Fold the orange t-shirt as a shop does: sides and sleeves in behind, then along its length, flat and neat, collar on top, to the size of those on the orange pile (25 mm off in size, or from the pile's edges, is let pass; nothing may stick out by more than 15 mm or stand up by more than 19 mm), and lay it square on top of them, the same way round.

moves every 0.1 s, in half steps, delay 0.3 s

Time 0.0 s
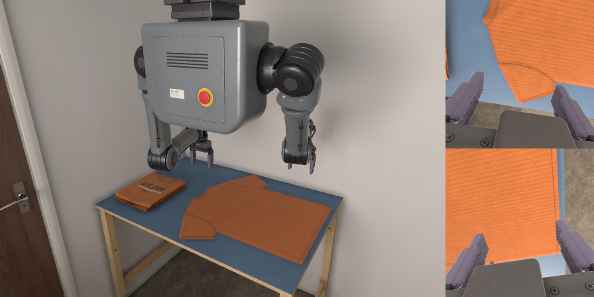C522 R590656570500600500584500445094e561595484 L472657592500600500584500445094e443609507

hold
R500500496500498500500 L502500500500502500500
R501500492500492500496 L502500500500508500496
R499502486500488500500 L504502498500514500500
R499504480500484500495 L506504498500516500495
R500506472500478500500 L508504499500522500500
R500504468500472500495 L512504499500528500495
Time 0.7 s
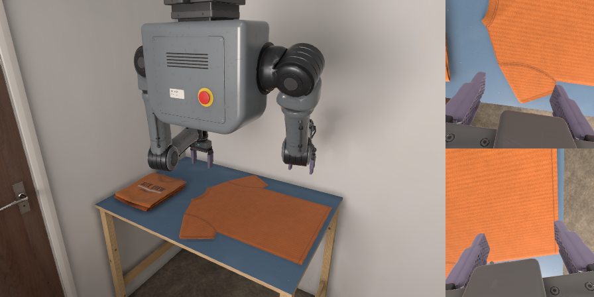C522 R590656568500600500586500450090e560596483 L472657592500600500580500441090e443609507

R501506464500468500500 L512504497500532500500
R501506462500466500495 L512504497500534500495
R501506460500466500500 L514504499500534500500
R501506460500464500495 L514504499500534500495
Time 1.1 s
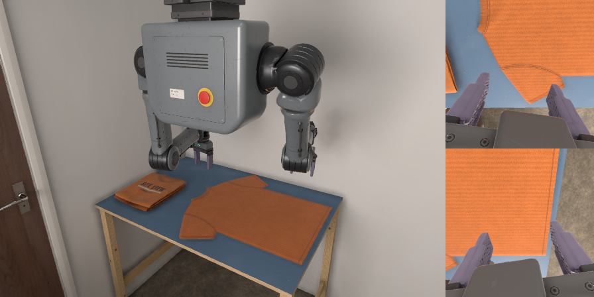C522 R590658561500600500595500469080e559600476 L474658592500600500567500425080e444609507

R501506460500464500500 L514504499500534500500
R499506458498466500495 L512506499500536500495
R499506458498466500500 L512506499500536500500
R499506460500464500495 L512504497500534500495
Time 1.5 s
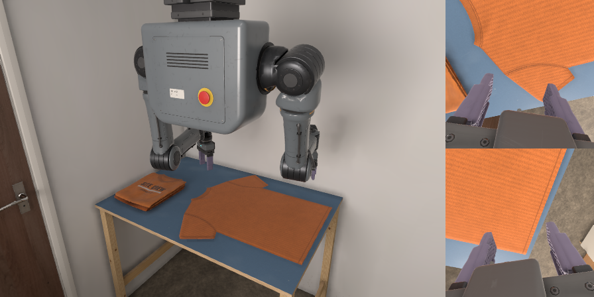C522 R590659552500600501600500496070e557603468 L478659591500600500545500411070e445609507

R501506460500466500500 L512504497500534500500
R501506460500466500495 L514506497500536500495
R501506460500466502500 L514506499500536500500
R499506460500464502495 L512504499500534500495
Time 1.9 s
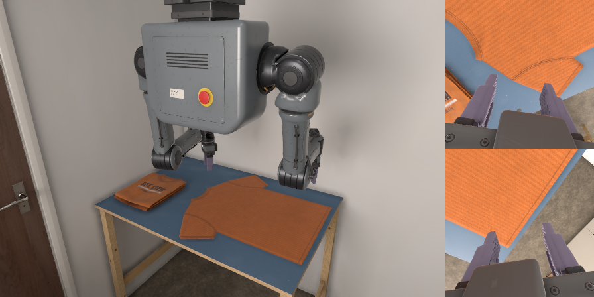C522 R590660543501600500597499523060e554606461 L480661591500600500519500402060e446609508

R499506460500464500500 L512504499500534498500
R499506460498466500495 L514504499500534498495
R501506460498466500500 L514504497500534500500
R501504462500464500495 L514504497500536500495
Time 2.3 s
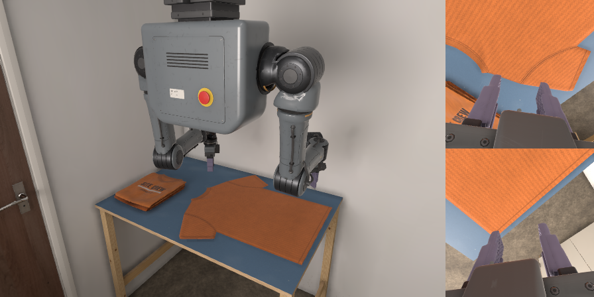C522 R590661534500600501588500548050e550608455 L483662591500600500491500400050e448609509

R499506460500466500500 L512506497500534500500
R499506462500468500500 L512506499500532500500
R500504468500472500500 L510504499500528500500
R502504474500478500496 L508502499500522500496
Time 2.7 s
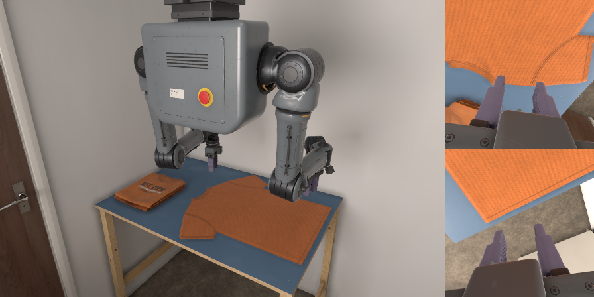C522 R589662525500600500572500570040e546609450 L486663590500600500465500406040e449609510

R499504480500484500500 L506502500500518500500
R499502486500486500500 L506502500500514500500
R499502492 L504500500500508500500
R500500496
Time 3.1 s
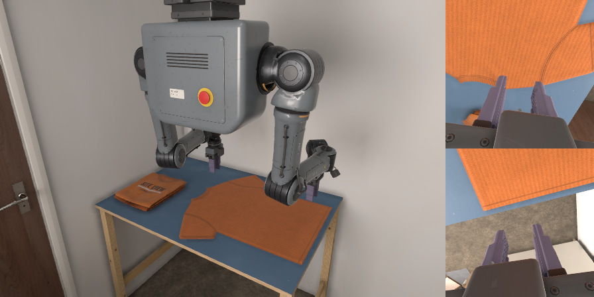C522 R590663519500600500558500582036e543609447 L488664590500600500448500414036e449609511

hold
hold
hold
B503500500
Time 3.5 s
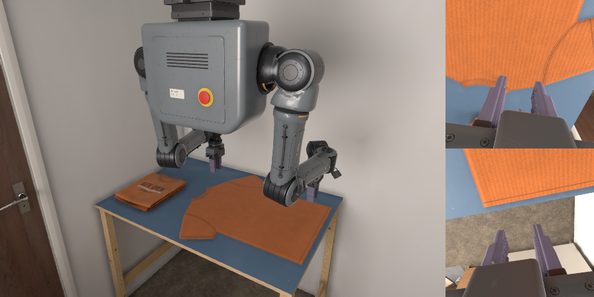C522 R589663518500600500555500583036e542609447 L489664590500600500445500416036e450609511

B511500500
R502500502500498500500 B522500500
B532500500
B541500500
B550500500
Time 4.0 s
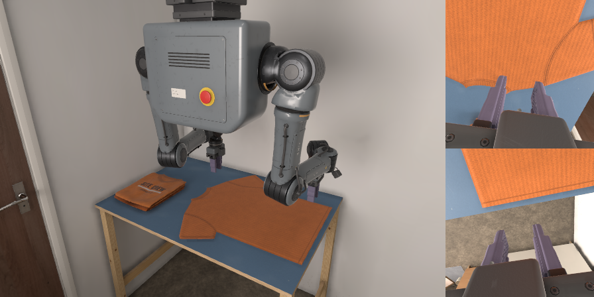C522 R592664521500600500555500584036e545609451 L491664593500600500445500416036e452609515

B557500500
B561500500
B563500500
B565500500
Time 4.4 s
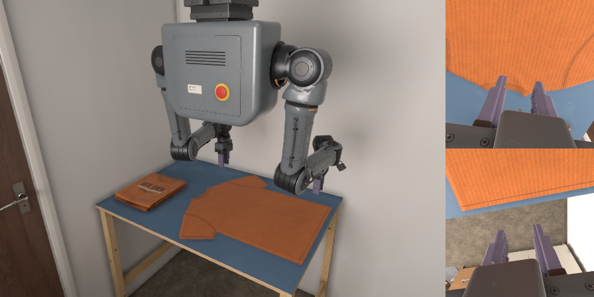C522 R604664540500600500554500584036e557609469 L503664612500600500445500416036e464609533

B565500500
L500500500 B563500500
B558500500
B552500500
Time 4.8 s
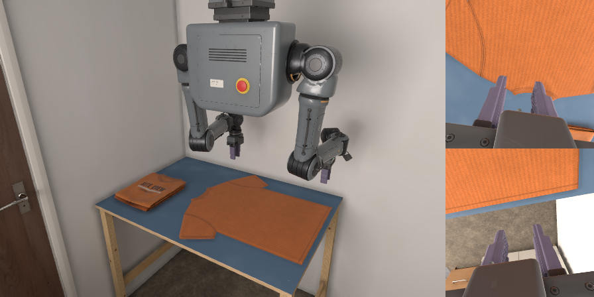C522 R620664564500600500554500584036e572609493 L519664636500600500445500416036e480609557

B545500500
B537500500
B527500500
B516500500
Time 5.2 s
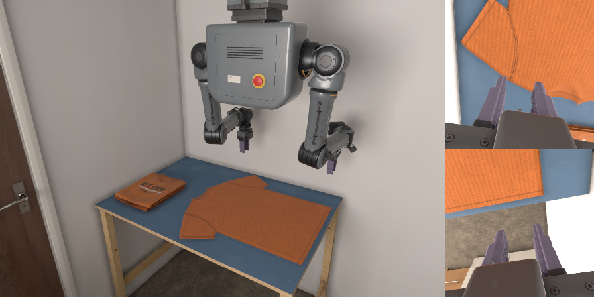C522 R633663584500600500554500584036e586609513 L532664656500600500445500416036e493609577

B506500500
hold
hold
hold
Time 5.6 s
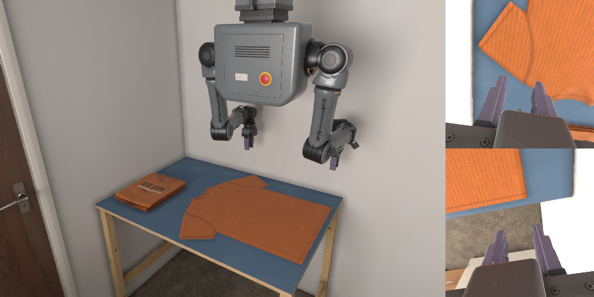C522 R637663591500600500554500584036e590609520 L536664663500600500445500416036e497609584

hold
hold
R500508500e500508500 L500508500e500508500
R500522500e500522500 L500522500e500522500
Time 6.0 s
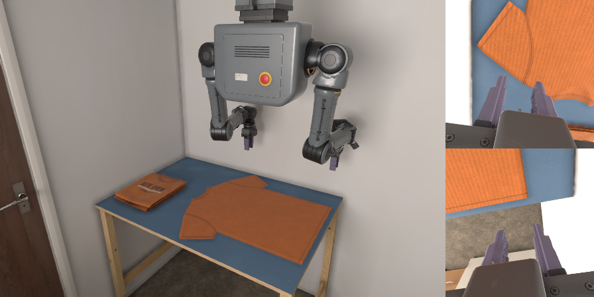C522 R637664591500600500554500584036e590609519 L536664662500600500445500416036e497609584

R500534500e500536500 L500534500e500536500
R500544500e502542498 L500546500e498542500
R500554500e508542495 L500554500e494542504
R500550500e506540496 L500548500e496540502
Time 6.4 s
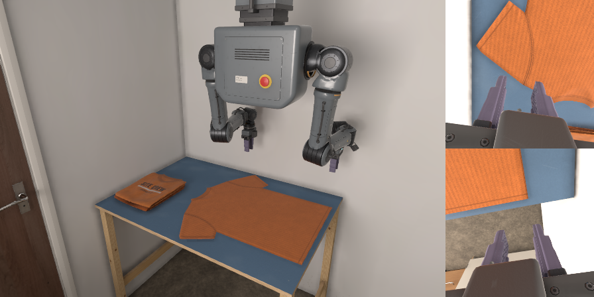C522 R637668591500600500554500584036e590613519 L536668662500600500445500416036e497613584

R500540500e500540500 L500540500e500540500
R500536500e496540502 L500536500e502540498
R500540500e498540500 L498540500e500540500
R500542500e500540500 L498542500e500540500
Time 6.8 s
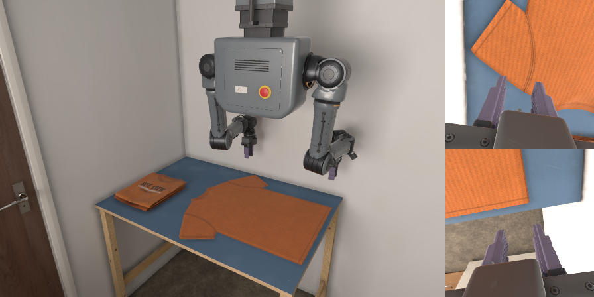C522 R637679591500600500554500584036e591623519 L536679662500600500445500416036e496622584

R500540500e498540500 L500538500e502540500
R500538500e498540502 L500536500e502540500
R500534500e496540502 L500536500e502540498
R500526500e490538505 L500528500e506538496
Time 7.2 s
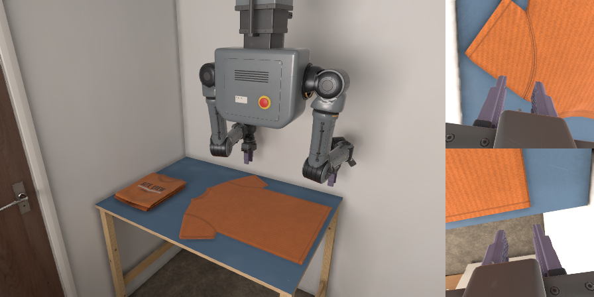C522 R637688591500600500554500584036e591632519 L536688662500600500445500416036e496632584

Re492522505 Le504522498
R500502500
hold
hold
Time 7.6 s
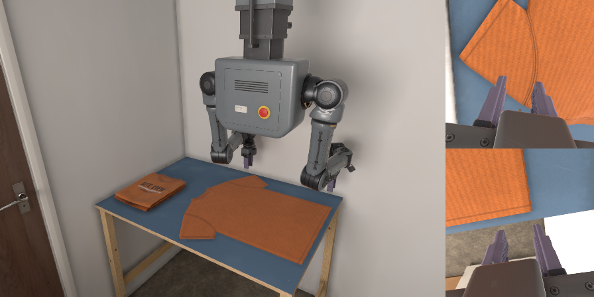C522 R637694590500600500554500584036e590639520 L536694662500600500445500416036e497639584

hold
R500506500 L504506506
R500512500 L509510515
R500518502 L514514525
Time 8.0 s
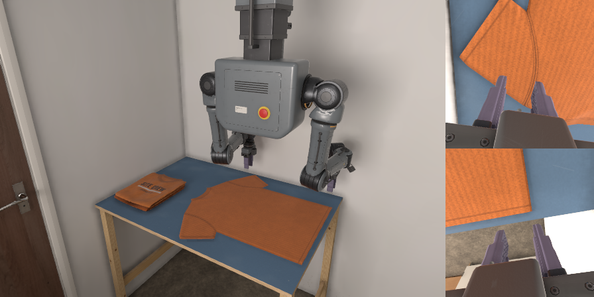C522 R637693591500600500554500584036e590639519 L536694662500600500445500416036e497639584

R500524502 L518520531
R500528502 L520524533
R500530500 L522528534
R502532500 L518530531
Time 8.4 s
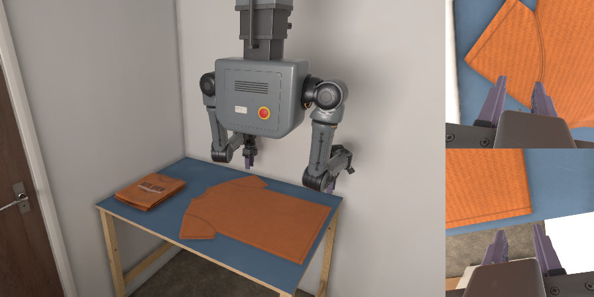C522 R637697591500600500554500584036e593639518 L539697667500600500445500416036e497638590

R500532502 L516530527
R500532502 L516530525
R500534500 L514532523
R500534500 L511534519
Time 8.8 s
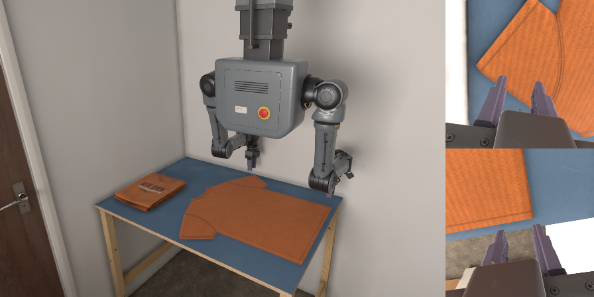C522 R637704591500600500554500584036e598639515 L543703674500600500445500416036e498636600

R500532500 L509534517
R500532500 L507534515
R500532502 L507536511
R500532500 L504536506
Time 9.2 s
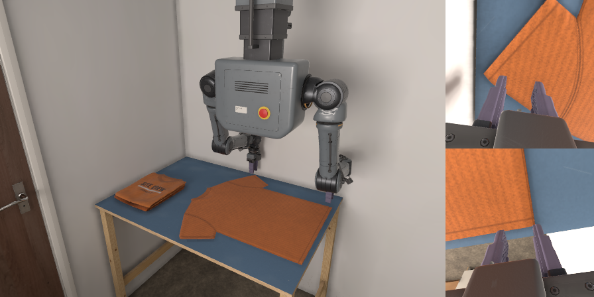C522 R637712591500600500554500584036e604639513 L546711679500600500445500416036e498634607

R500530500 L502532504
R500522500 L502524502
R500514500 L502516502
R500506500500502500500
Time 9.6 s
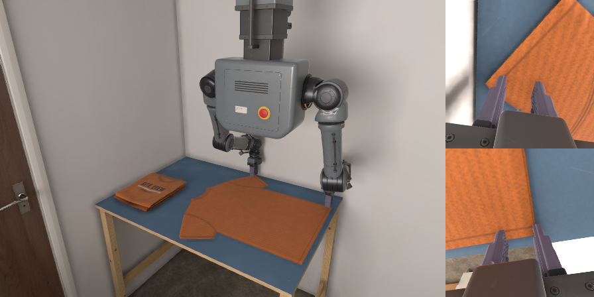C522 R637719591500600500554500584036e608638513 L547719680500600500445500416036e499632612

hold
L500500498
hold
hold
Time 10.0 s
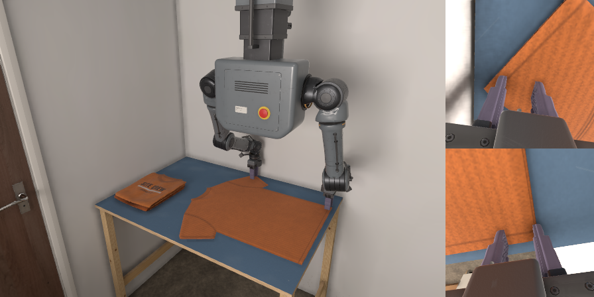C522 R637721591500600500555500583036e609638513 L547721681500600500445500416036e500631613

hold
R500502500 L500502500
R500504500 L500504500
R500506500
R500506500 L500502500
R500506500 L500504500
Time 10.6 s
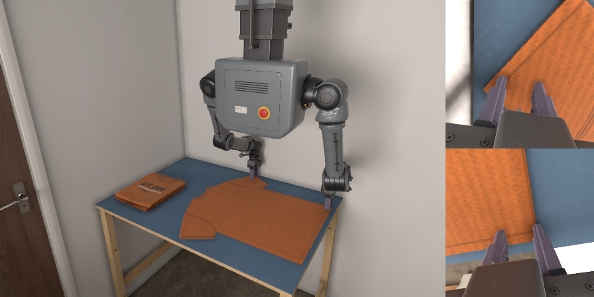C522 R637721591500600500555500583036e609638513 L547721681500600500445500416036e500631613

R500504500
R500502500 L500502500
R500502500 L500502500
R500504500 L500504500
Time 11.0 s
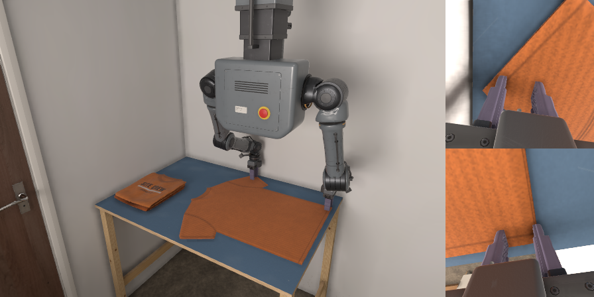C522 R637722591500600500555500583036e610638514 L547722681500600500445500416036e500631613

hold
L500502500
hold
hold
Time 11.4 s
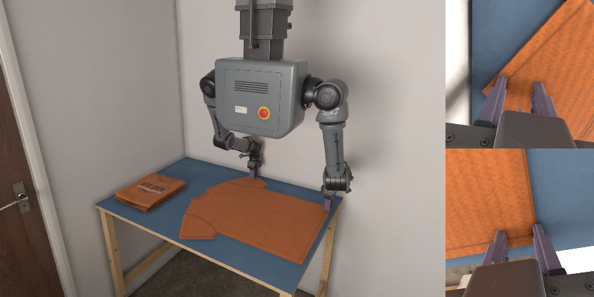C522 R637723591500600500555500583036e610638514 L547722681500600500445500416036e500631614

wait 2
R500504498 L500504500
hold
L500502500
R500504500 L500504500
R500504500 L500504500
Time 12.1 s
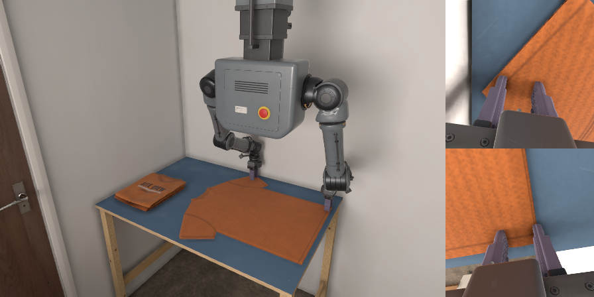C522 R637723591500600500555500583036e610637514 L547723681500600500445500416036e500631614

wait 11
R500506500500500500494 L498506500500500500494
hold
R500504498502500500493 L498504498
R500504498502500500504
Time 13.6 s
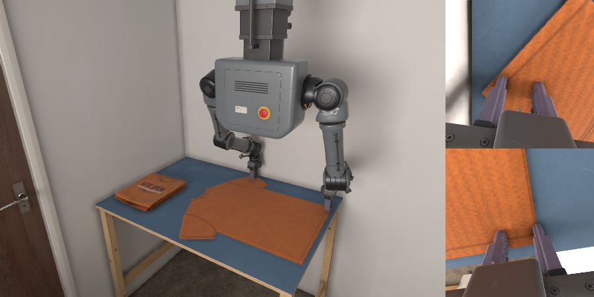C522 R637723591500600500555500583036e610637514 L547723681500600500445500416036e500631614

L500504498
R500504500
R498504500500500500495 L498504498500500500495
R498504496 L498504496
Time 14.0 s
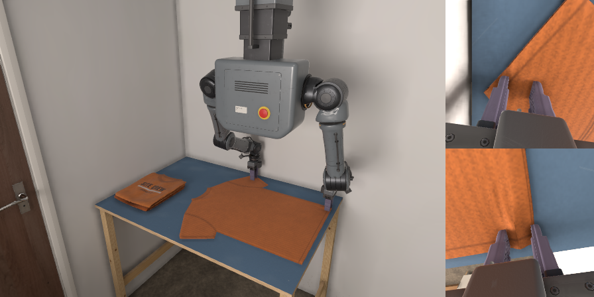C522 R637723591500600500555500583029e610638514 L547723681500600500445500416030e500631614

R496504494500500500490 L496504494500500500494
R494504494 L495504492
R495504492500500500490 L495504492498500502495
R496504494500500500494 L495506492
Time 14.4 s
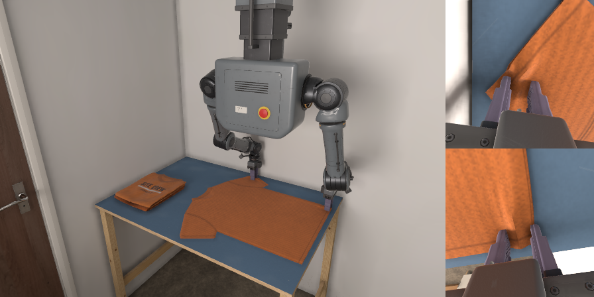C522 R637723591500600500555500583030e610638514 L547723681500600500445500416020e500631614

R496504494500500500491 L495506492500500500495
R495506492 L493506491
R495506492500500500497 L493508491500500500497
R495504492 L493508489
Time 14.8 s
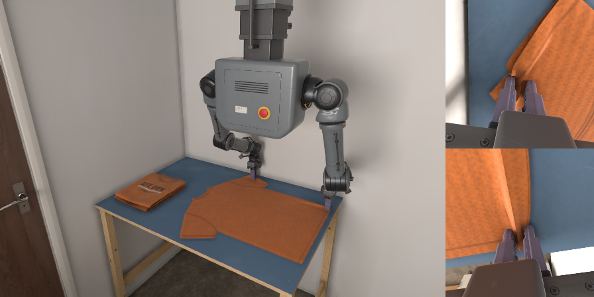C522 R636723590500600500555500583009e609638512 L547723680500600500445500416010e499632613

R495504492 L493508489
R495506490 L493508487
R495506490 L493506487
R495506492500500500490
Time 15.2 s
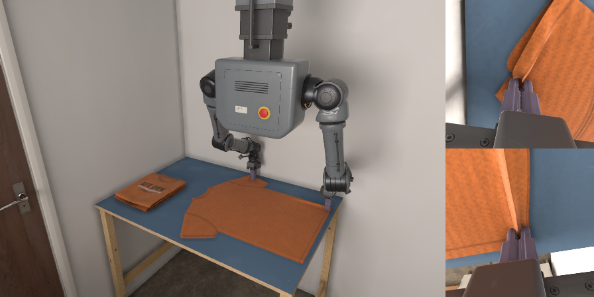C522 R636723589500600500555500583005e609638511 L546723679501600501445501416006e498632611

L494508494
hold
L496506494
hold
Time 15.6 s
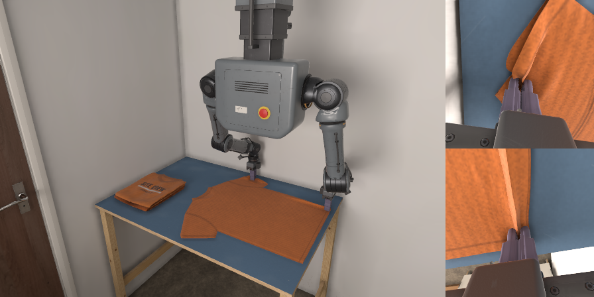C522 R635723589500600500555499583004e609638510 L545723678500600501445501416006e497633611

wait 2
R496504494 L494502494
R496502494 L494496494
R496498494 L496488494
R498494496 L496480494
R498490498 L495476492
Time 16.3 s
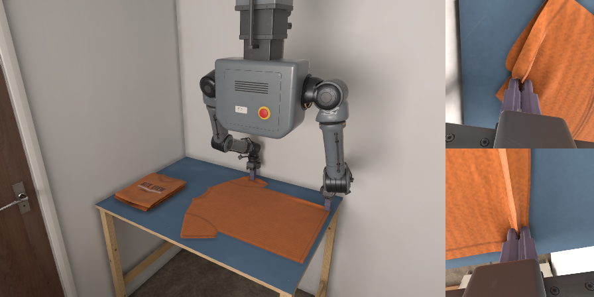C522 R635723588500600500555500583004e609638510 L545723678500600500445501416006e497633610

R498488496 L495472492
R496486496 L495468490
R496486494 L491464485
R495484492502500498500 L485460479
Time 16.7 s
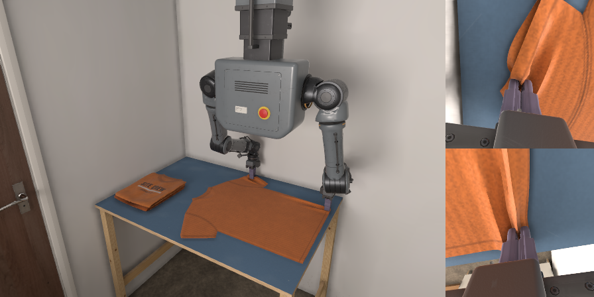C522 R635721587500600500555500583004e607638509 L544718676500600500445500416005e495635606

R493482489504500496500 L484458475504500498500
R493482485506500494500 L482460471508500495500
R493482485511500493500 L478462466511500493500
R491484485515498491500 L476462464513500491500
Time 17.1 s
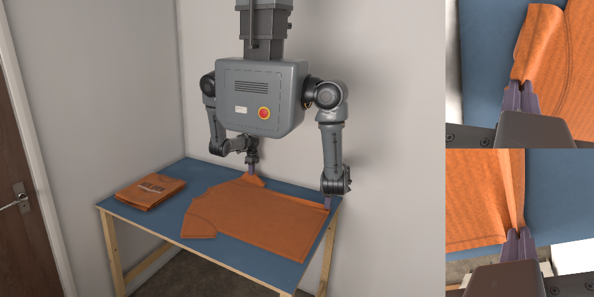C522 R634718586501600502555498583004e605638505 L542709672501600501445501416005e493637598

R489484483515500491500 L475464460515500491500
R489486481515500491500 L473468458515500491500
R487488483515500491500 L471472458513500491500
R489488483515500491500 L471474456513500491500
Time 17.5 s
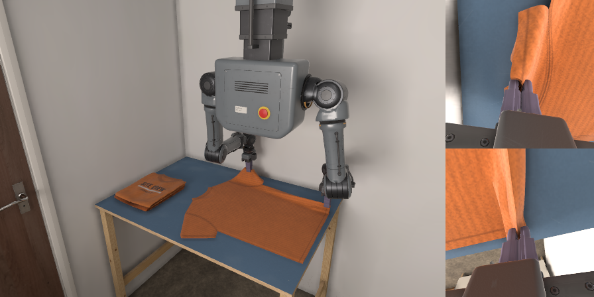C522 R632714583507599510554488583004e607636493 L537700665507599510446512417005e486639582

R487488481515500491500 L469478452513500491495
R485492479513500491500 L467482450513500491500e426476435
R485494479513500491500 L465486449515500491500e414466442
R487494479515500491500 L465490449515500491500e399456453
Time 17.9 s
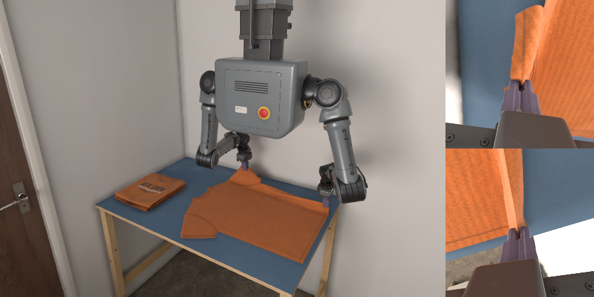C522 R629711579514597521553475581004e614631481 L530694655513597521447525419005e475637567

R488496477515498491500 L465492449513500491500
R486498477515498491500 L468496448513500491500
R487498479515500491500 L468502448515500489500
R487502479515500489500 L466508447515500489500
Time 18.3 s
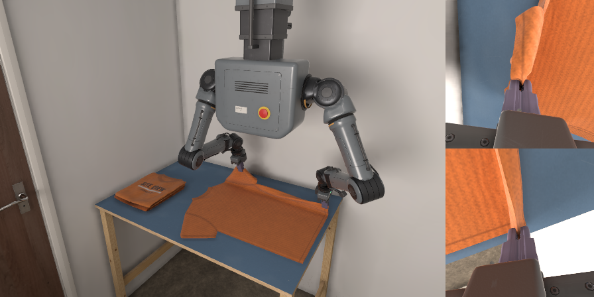C522 R626709574520593531551464578004e622624472 L523691643520593531449537422004e454628556

R487502479515500489500 L465510449515500491500e462444445
R489504479513502491500 L467512452515500491500
R487506481513500491500 L469518452515500491500
R487508483515500489500 L469522454515500491500
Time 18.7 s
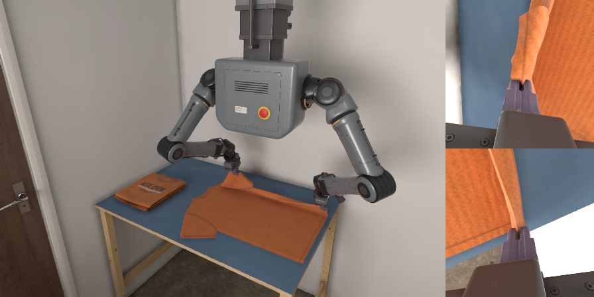C522 R622709569526587541547452573004e624620468 L515692632527588540452548427004e440614546

R489508481515500489500 L471524456515500491500
R489512481515500491500 L473528458513500491500
R489512485515500491500 L475532460513500491500
R489514487515500491500 L476536464515498491500
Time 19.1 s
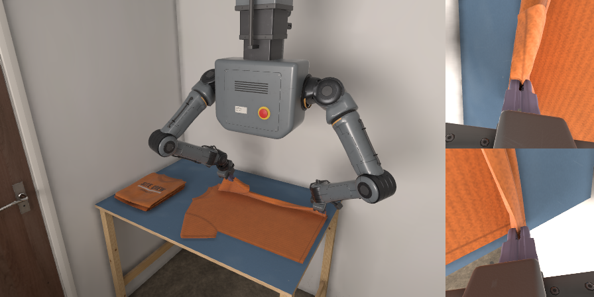C522 R620711565532581550544441568004e620620465 L508696621533581550456559433004e436604537

R491516485515500491500 L478538466515498491500
R493516487513500491500 L482540471513500491500
R493516489513500491500 L484540475513500491500
R493514491511500493500 L485538481510500495500
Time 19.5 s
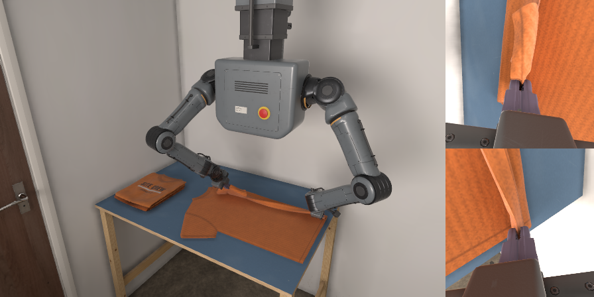C522 R617714561537572558539431561004e616621464 L503703613537572558461569439004e437601532

R495514492 L489536483
R498514496 L493532487502500498500
R500512498 L495528492
R498510496 L496526494
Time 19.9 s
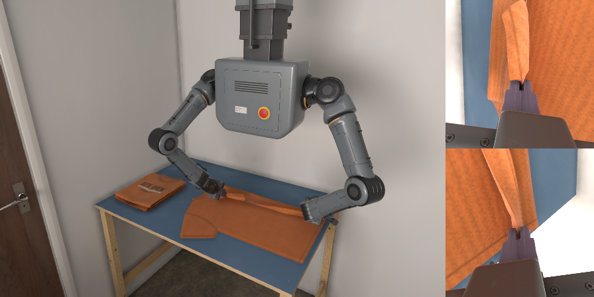C522 R616717559541565564535424555004e612623464 L499712607541565564464576445004e440604532

R498508498 L496522494
R498506500 L496516496
R500506500 L498512498
hold
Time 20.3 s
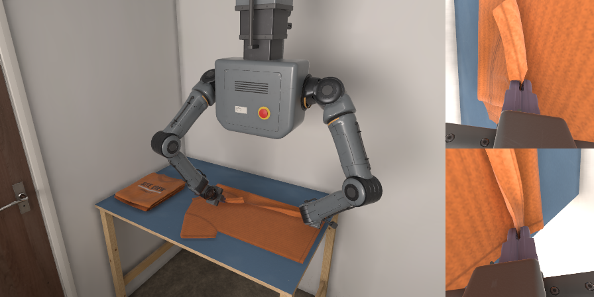C522 R616719558541565564535424555004e611623465 L498718605542565564465576446004e442607533

R500500500
hold
hold
hold
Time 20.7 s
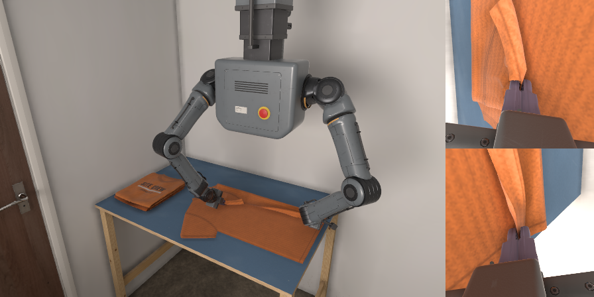C522 R615720558541565564535424555004e611623465 L497720605542565564465576446004e442608534

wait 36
R500500500500500500510 L500500500500500500510
R502498502500500500514 L502498502500500500514
R502496502 L502496502
R502496504502500500517 L502494504500500500519
R500498500500500500500 L502494504
R500500500498500500505 L502494504500500500513
R502498502 L502496502
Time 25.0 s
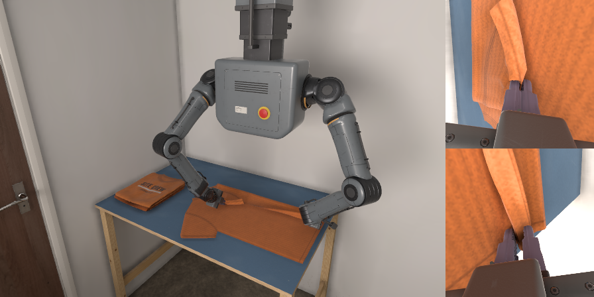C522 R616719559542564564535424554022e611623465 L498719605541565564465576446008e442608534

R502500502 L502498502
R502498502 L502496502
hold
R498500496 L498498498
